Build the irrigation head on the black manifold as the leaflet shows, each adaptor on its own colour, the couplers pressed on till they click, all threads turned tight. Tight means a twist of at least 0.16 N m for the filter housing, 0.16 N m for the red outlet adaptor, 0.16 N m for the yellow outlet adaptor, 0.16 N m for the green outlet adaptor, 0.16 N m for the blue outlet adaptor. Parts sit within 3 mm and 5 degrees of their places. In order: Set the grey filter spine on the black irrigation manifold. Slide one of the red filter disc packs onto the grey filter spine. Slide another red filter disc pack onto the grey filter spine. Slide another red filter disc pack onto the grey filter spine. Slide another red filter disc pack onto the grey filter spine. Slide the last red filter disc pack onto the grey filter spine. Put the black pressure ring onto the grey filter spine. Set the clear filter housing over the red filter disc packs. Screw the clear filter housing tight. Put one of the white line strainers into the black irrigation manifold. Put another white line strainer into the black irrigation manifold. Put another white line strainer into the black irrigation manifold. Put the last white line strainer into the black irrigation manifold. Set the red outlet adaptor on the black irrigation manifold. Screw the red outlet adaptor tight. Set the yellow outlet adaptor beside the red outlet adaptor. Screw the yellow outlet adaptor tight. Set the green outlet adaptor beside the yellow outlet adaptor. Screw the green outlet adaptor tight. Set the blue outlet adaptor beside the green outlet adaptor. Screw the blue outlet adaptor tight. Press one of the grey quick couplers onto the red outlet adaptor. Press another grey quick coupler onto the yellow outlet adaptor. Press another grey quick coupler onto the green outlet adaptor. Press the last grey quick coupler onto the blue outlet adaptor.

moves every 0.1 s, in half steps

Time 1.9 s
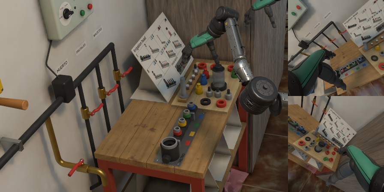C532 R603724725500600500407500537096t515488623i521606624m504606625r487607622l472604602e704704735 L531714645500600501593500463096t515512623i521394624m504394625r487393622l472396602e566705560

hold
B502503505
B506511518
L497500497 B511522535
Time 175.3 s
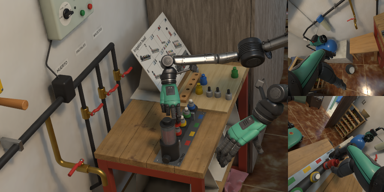C532 R503772632501600500502500400022t515529624i523566625m506565625r490542556l478542551e580720659 L544720512500600500599500515096t515512623i521394624m504394625r487393622l472396602e630691459

R500518500
R500522500
R500522500
R500518500501500503500
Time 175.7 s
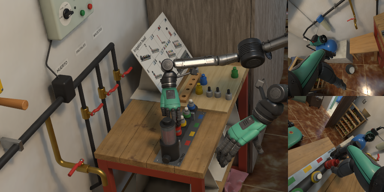C532 R503777632501600500502500400022t515529624i523566625m506565625r490542556l478542551e580720658 L544720512500600500599500515096t515512623i521394624m504394625r487393622l472396602e630691459

R502510501
hold
hold
R499498502500518500500
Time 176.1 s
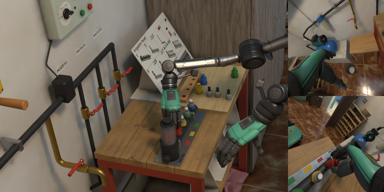C532 R503777632500600500502500400022t515529624i523566625m506565625r490542556l478542551e581722658 L544720512500600500599500515096t515512623i521394624m504394625r487393622l472396602e630691459

R499498502498538499500t501520494i499490497m499489496r500501500
R499498502498568499500
R499498502498594499500
R502498501496610501500
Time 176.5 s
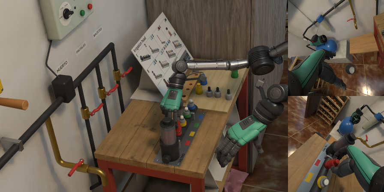C532 R503778632501600501459501409021t515529624i524567625m505565625r490543556l478542551e591734665 L544720512500600500599500515096t515512623i521394624m504394625r487393622l472396602e630691459

R502498501496614501500
R500498500496614501500
R500498500496614499500
R500498500498616499500
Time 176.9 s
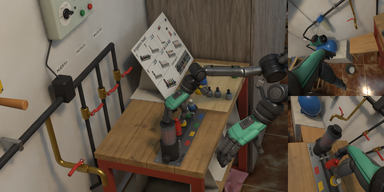C532 R504778632501600500403501477021t515529624i524566625m505565625r490543556l478542550e604745666 L544720512500600500599500515096t515512623i521394624m504394625r487393622l472396602e630691459

R498500499498616499500
R498500499498616499500e484508435
R500500500498616499500e459480460
R500502500501616498500e438456472
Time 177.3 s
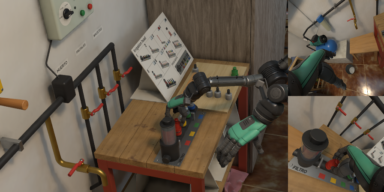C532 R504778631500600499417500556021t514529624i524566625m505565625r490543556l478542550e601747655 L544720512500600500599500515096t515512623i521394624m504394625r487393622l472396602e630691459

R499502504501616498500e431450448
R499500504499618497500
R499500504499614497500
R501500503501576496500t504522493i499493498
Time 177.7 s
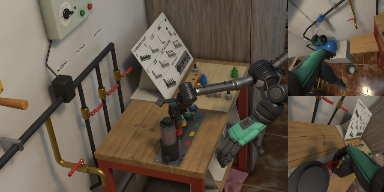C532 R503777631499600499482500598021t513528625i524564624m505564625r490543556l478542550e589736641 L544721512500600500599500515096t515512623i521394624m504394625r487393622l472396602e630691459

R501500503501532496500
hold
hold
R502498501501496498500t504518494i499494498m501493497
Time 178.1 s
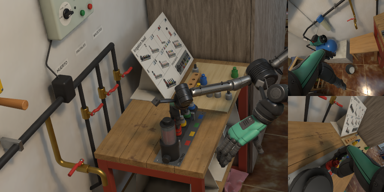C532 R504777631499600500488500599021t514528625i524564625m505564625r490543556l478542550e586733637 L544720512500600500599500515096t515512623i521394624m504394625r487393622l472396602e630691459

R501498498501492498500t501507498i500498499m500497499
R501498498501488498500t499499500i500501500m499500500
R502498501498476499500t499498500m499501500
R499498502496442499500t499498500i500501500m500502500e527534556
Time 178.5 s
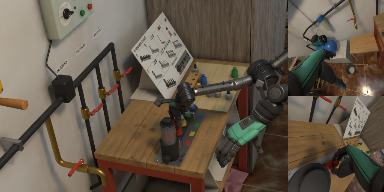C532 R504777631500600499474501597026t514525625i524566625m505565625r490543556l478542550e588735639 L544720512500600500599500515096t515512623i521394624m504394625r487393622l472396602e630690459

R499498502495406496500t500498500i500502500m500503500
R501500503495386496500t500497500i500503500m500504500
R501500503497382497500i500502500
R499500502499382497500m501502500r500498502l500499501
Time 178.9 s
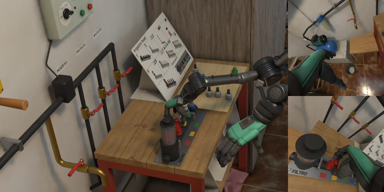C532 R503777632505600497419506558031t513523625i524568625m505569625r490543556l478542550e596742656 L544720512500600500599500515096t515512623i521394624m504394625r487393622l472396602e630691459

R498498499501382498500t501500500i500501500r500497504l501498505e521488579
R498498499501380498500r500498506l500499504
R500498500500382500500l501499506
R500500500499382502500t501501500i499501501
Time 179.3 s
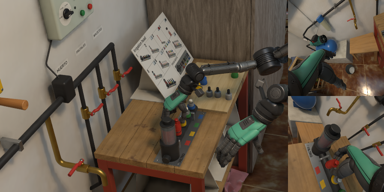C532 R503777631507600504406508468032t514523625i524569625m506570625r490540562l478540556e599738670 L544720512500600500599500515096t515512623i521394624m504394625r487393622l472396602e630691459

R499498502499382504500r500500502l501499504
R497498501496382505500r500500502l500500502
R499498502494386504500r500500502
R500498500492398504500r500500502l500500501
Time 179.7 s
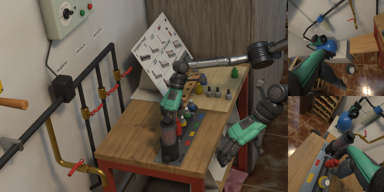C532 R503777632502600504459505409032t515523625i523570626m506570625r490540564l478539559e591731670 L544720512500600500599500515096t515512623i521394624m504394625r487393622l472396602e630691459

R500498500493412502500r500500502
R500498500495424502500e440442435
R500498500497452501500
hold
